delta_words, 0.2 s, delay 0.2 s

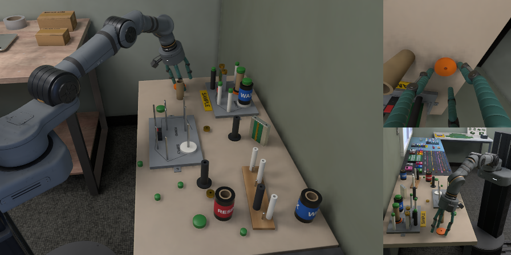R -39 695 1213, 25 95 19, -90 16 40, 74. Base. Camera 718, 0 62 78, 100 0 0

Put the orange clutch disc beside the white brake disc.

R right 0 tipleft 1 close 13 B500500500
